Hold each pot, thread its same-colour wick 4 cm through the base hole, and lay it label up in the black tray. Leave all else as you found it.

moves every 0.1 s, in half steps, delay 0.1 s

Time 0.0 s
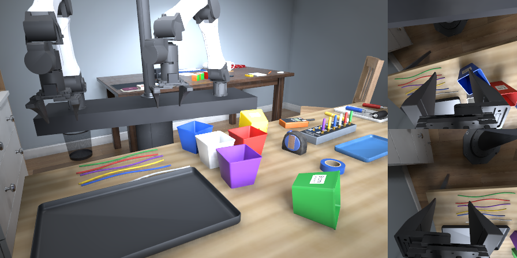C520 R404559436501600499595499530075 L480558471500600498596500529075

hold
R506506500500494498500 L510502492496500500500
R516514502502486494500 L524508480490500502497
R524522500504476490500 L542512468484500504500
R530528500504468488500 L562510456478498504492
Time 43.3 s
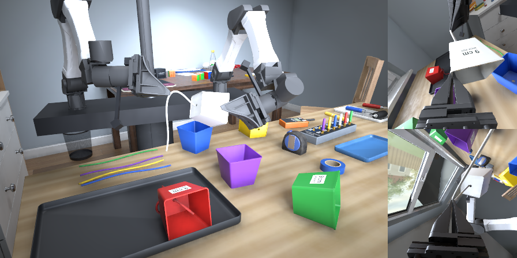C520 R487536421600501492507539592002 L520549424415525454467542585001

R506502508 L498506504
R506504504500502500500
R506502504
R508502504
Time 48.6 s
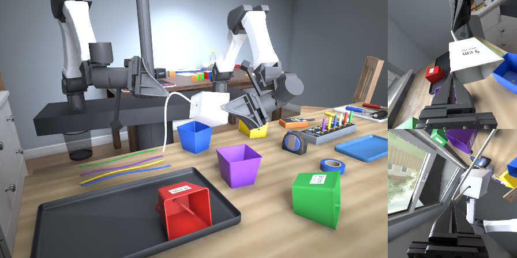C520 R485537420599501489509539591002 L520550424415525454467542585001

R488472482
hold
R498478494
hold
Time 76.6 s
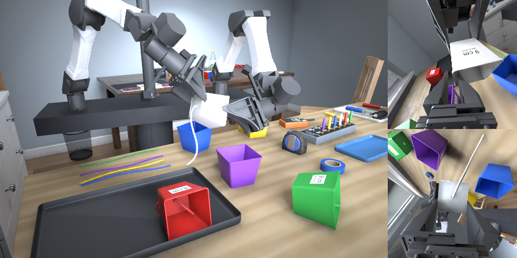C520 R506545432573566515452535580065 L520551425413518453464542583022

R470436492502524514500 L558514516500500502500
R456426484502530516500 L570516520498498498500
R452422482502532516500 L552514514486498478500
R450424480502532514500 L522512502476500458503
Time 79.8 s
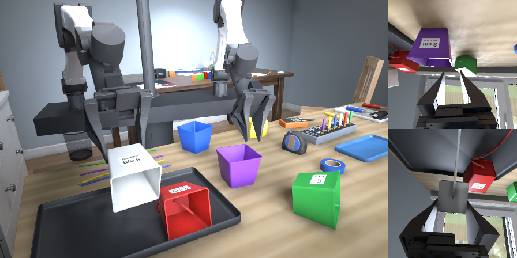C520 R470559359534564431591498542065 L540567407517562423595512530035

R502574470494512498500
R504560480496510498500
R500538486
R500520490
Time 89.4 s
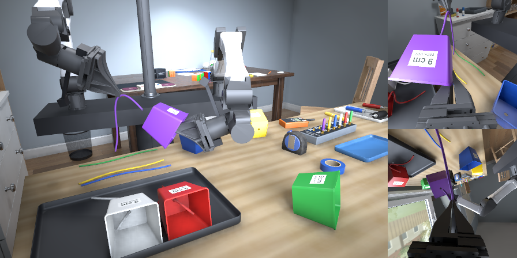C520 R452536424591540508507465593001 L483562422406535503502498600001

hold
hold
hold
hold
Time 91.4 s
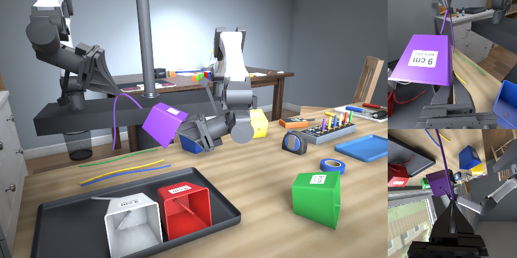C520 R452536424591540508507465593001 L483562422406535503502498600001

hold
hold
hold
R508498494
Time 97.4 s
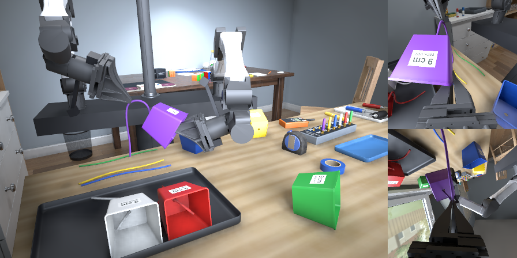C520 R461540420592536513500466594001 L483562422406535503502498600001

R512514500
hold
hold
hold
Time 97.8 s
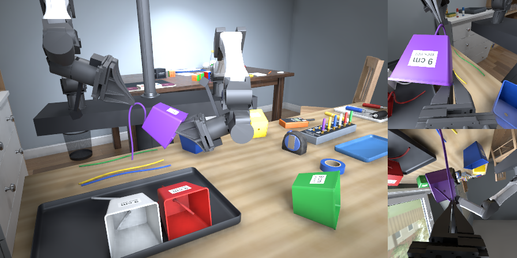C520 R463541419592536513499467594001 L483562422406535503502498600001

hold
hold
hold
hold
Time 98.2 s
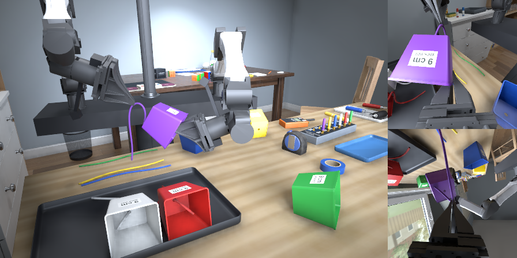C520 R463541419592536513499467595001 L483562422406535503502498600001

hold
hold
hold
R494500506500498500500
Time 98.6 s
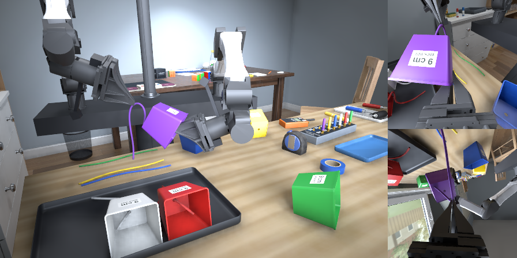C520 R463541419592536513499467595001 L483562422406535503502498600001

R482492508500500498500
R476482506498500498500
R472472498494500496500
R474468496494500496500
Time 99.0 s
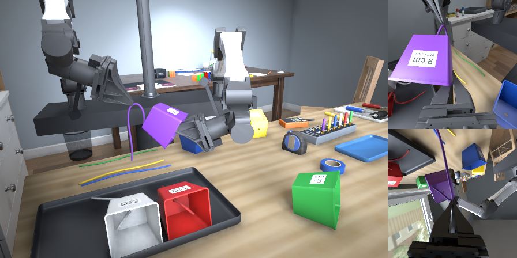C520 R460541420592536513499467594001 L483562422406535503502498600001

R478472494
R484482490498500498500
R488492488502500498500
R496498490
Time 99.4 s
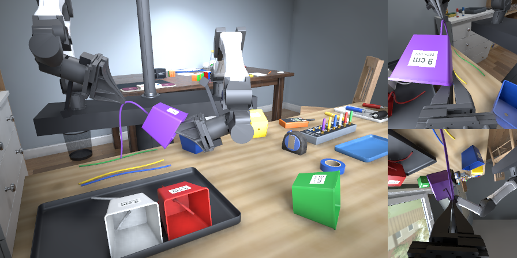C520 R455540419592536513500467594001 L483562422406535503502498600001

R502504494
R502506494500498500500
R500506494
hold
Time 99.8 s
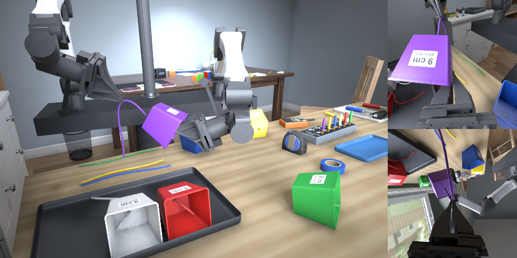C520 R455539419592536513499467594001 L483562422406535503502498600001

hold
hold
hold
hold
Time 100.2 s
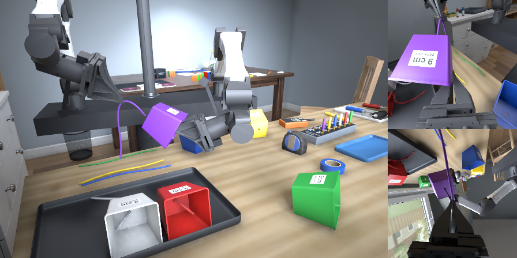C520 R455539419592536513499467594001 L483562422406535503502498600001

hold
hold
hold
hold
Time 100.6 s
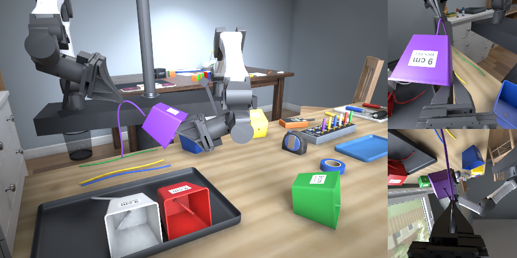C520 R455539419592536513499467594001 L483562422406535503502498600001

hold
hold
hold
hold
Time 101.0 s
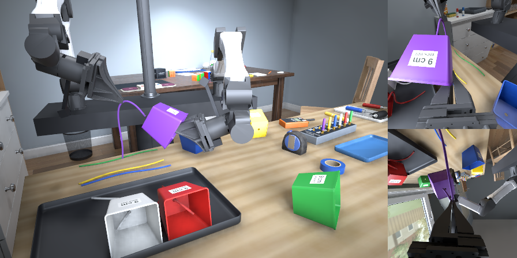C520 R455539419592536513499467594001 L483562422406535503502498600001

hold
hold
hold
hold
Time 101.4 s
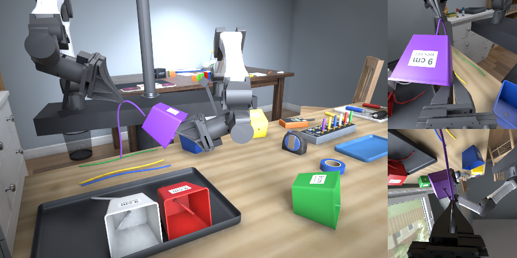C520 R455539419592536513499467594001 L483562422406535503502498600001

hold
hold
hold
hold
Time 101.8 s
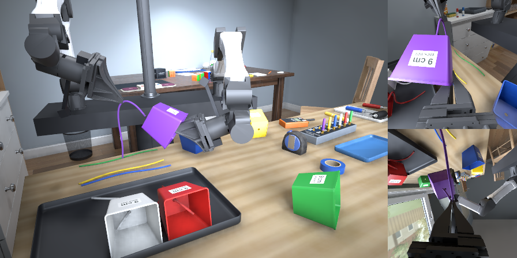C520 R455539419592536513499467594001 L483562422406535503502498600001

hold
hold
hold
hold
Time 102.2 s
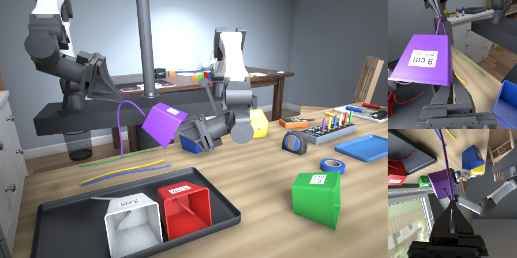C520 R455539419592536513499467594001 L483562422406535503502498600001

hold
hold
hold
hold
hold
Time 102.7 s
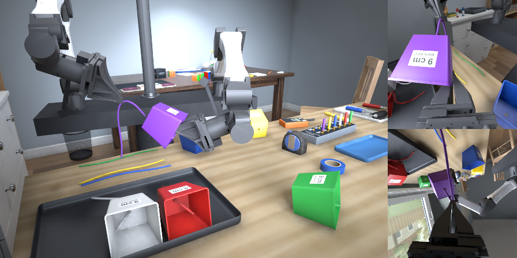C520 R455539419592536513499467594001 L483562422406535503502498600001

hold
hold
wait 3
R506500502502498498500
R510496508502496496500
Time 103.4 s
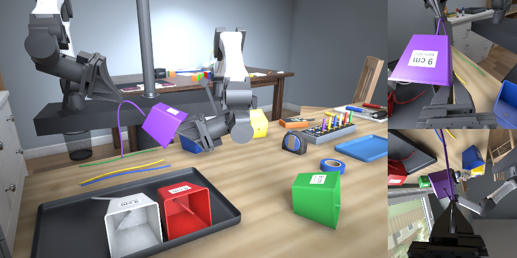C520 R456539419592536514499467594001 L483562422406535503502498600001

R508494510504496496500
R508496512504496496500
R510498510504496496500
R512502506504496498500
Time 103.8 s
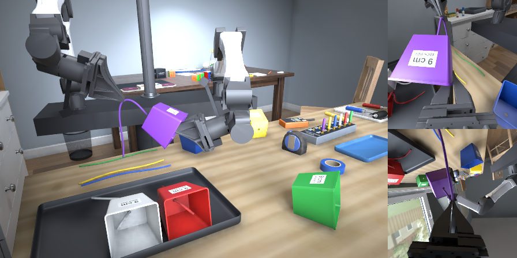C520 R456539420593534515497466594001 L483562422406535503502498600001

hold
hold
hold
hold
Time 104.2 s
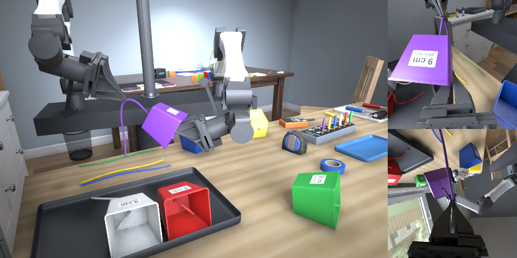C520 R457539421593534516496466594001 L483562422406535503502498600001

hold
hold
hold
hold
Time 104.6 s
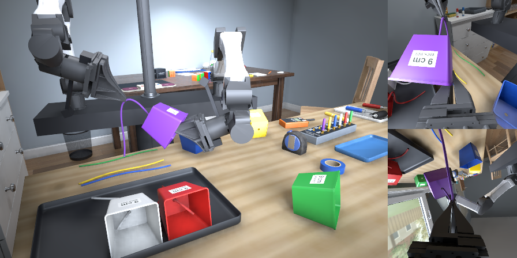C520 R457539421593534516496466594001 L483562422406535503502498600001

hold
hold
hold
hold
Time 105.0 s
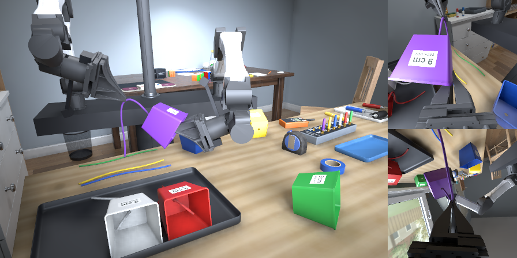C520 R457539421593534516496466594001 L483562422406535503502498600001

R508502498502498500500
R512504498
R512502498500496500500
R512502496
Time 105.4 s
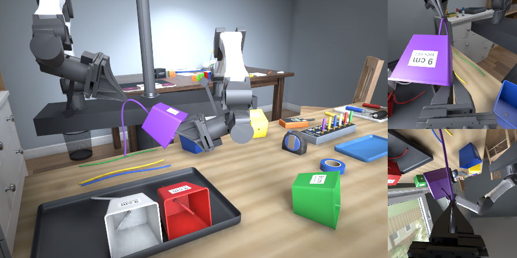C520 R458539421593534517495465594001 L483562422406535503502498600001

R512502494
R512502494500498500500
R512502494
R512502494498498500500
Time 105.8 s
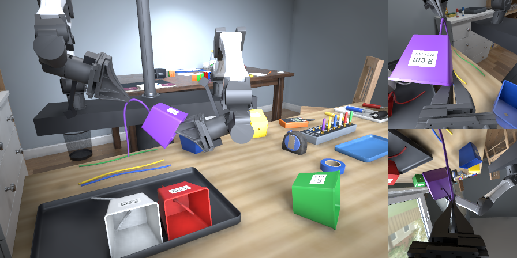C520 R460539420592534518494466594001 L483562422406535503502498600001

R514504494498498498500
R516504490496496498500
R518506490494496498500
R518508492494496498500
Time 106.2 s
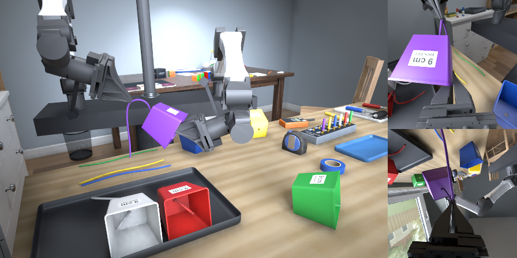C520 R461539420592533519492467594001 L483562422406535503502498600001

R516510494
R512510494496498498500
hold
R506508498500498500500
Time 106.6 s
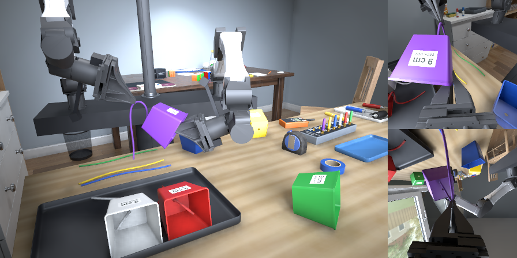C520 R464540419593533519490471595001 L483562422406535503502498600001

hold
hold
hold
hold
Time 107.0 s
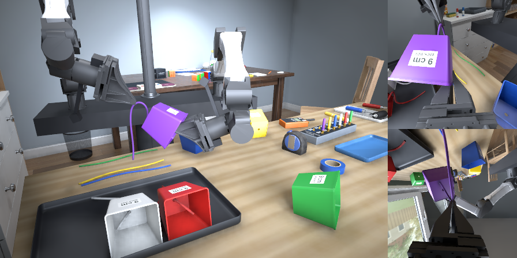C520 R464541419592533520490470595001 L483562422406535503502498600001

hold
hold
hold
hold
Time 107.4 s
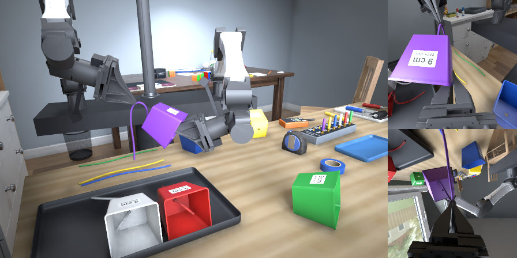C520 R464541419592533520490470595001 L483562422406535503502498600001

hold
hold
hold
hold
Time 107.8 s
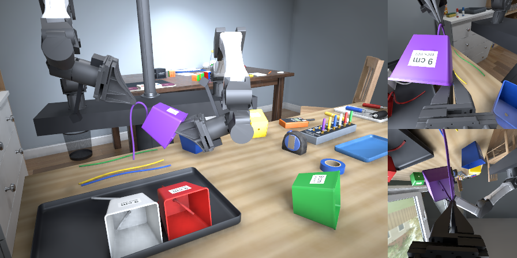C520 R464541419592533520490470595001 L483562422406535503502498600001

hold
hold
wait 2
R492490498498500498500
R482478500496500498500
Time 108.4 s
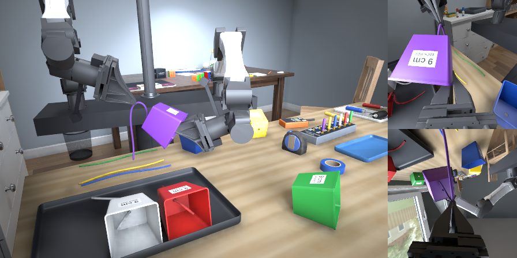C520 R464541419592533520490470595001 L483562422406535503502498600001

R476474502
R472472498496500496500 L496502502
R472468492
R476466490494500494500
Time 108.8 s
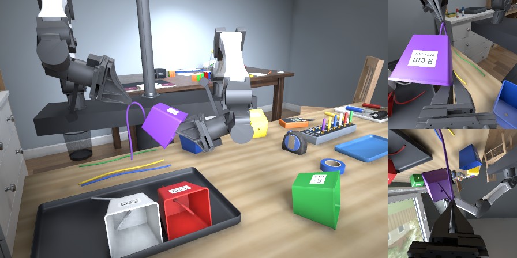C520 R459540420592533520490469595001 L483562422406535503502498600001

R484474492498500496500
R490488492500500496500
R496500492500500500500
R500508492498500502500
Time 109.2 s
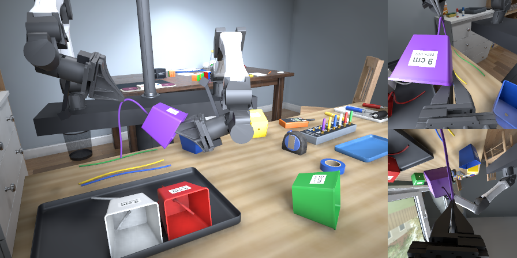C520 R456538419593532520490469595001 L483562422406535503502498600001

R500510492
hold
R500508494500500502500
R500508494
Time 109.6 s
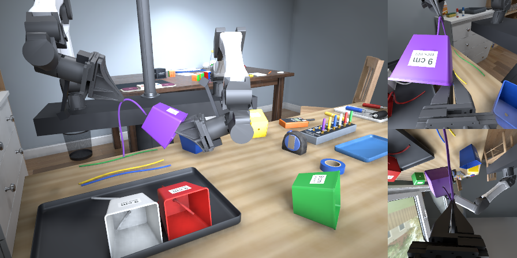C520 R456538418593532520491469595001 L483562422406535503502498600001

hold
hold
hold
hold
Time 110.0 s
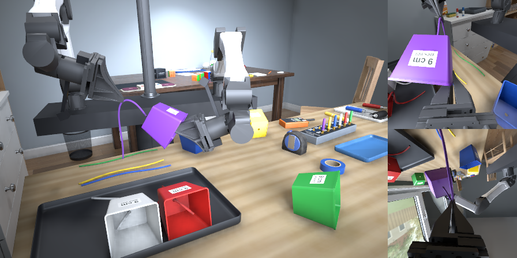C520 R456539418592533520491469595001 L483562422406535503502498600001

hold
hold
hold
hold
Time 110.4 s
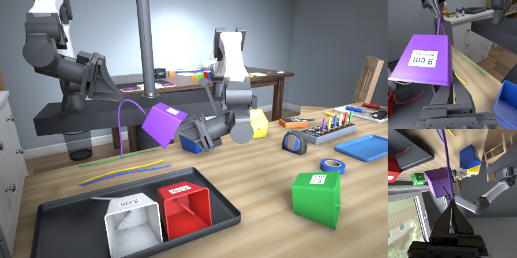C520 R456539418592533520491469595001 L483562422406535503502498600001

hold
hold
hold
hold
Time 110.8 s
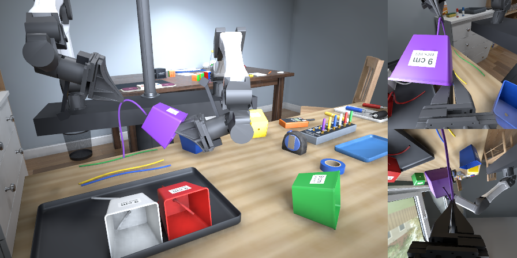C520 R456539418592533520491469595001 L483562422406535503502498600001

hold
hold
hold
hold
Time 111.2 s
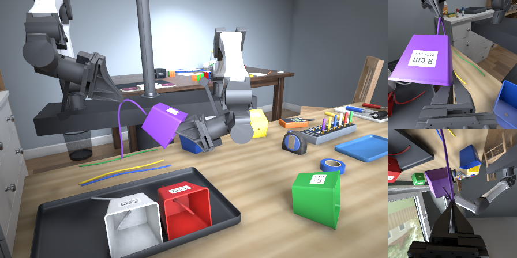C520 R456539418592533520491469595001 L483562422406535503502498600001

hold
hold
hold
hold
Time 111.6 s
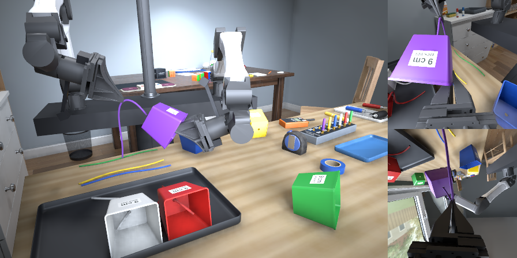C520 R456539418592533520491469595001 L483562422406535503502498600001

hold
hold
hold
hold
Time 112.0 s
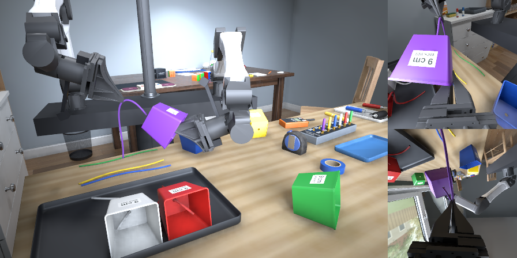C520 R456539418592533520491469595001 L483562422406535503502498600001

hold
hold
hold
hold
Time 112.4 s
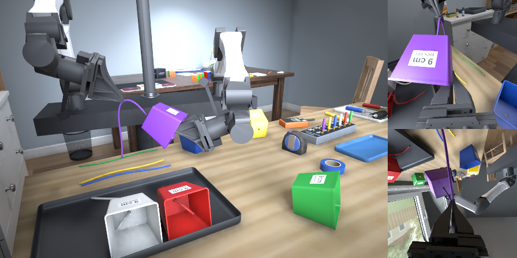C520 R456539418592533520491469595001 L483562422406535503502498600001

hold
hold
hold
hold
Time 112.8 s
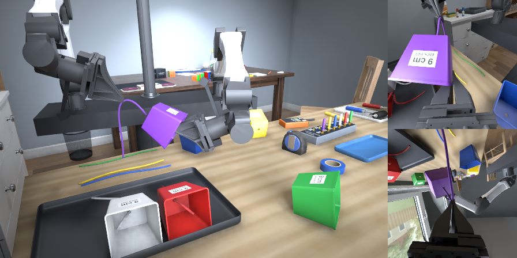C520 R456539418592533520491469595001 L483562422406535503502498600001

hold
hold
hold
hold
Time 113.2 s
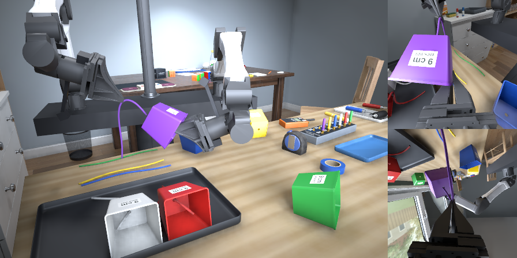C520 R456539418592533520491469595001 L483562422406535503502498600001

hold
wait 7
R504504498
R506502500498498502500
R506502500
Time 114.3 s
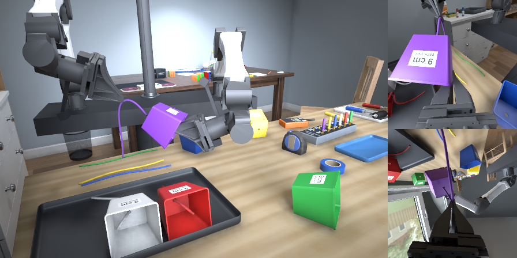C520 R456539418592533520490469595001 L483562422406535503502498600001

R508500500498498502500
R510502498
R510504496498498502500
hold
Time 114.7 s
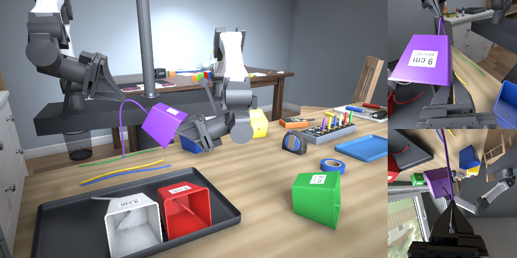C520 R457539419592533521489469595001 L483562422406535503502498600001

hold
hold
hold
hold
